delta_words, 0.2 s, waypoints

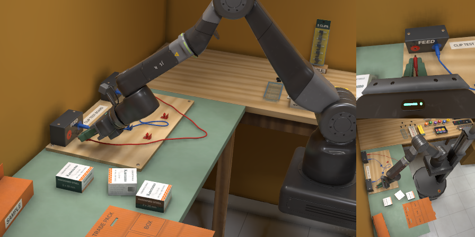R -230 812 1478, -74 62 25, 33 0 95, 10. Base. Camera 1662, 2 45 89, 100 -5 0

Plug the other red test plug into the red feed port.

R right 0 tipaway 0 close 10 B500500500
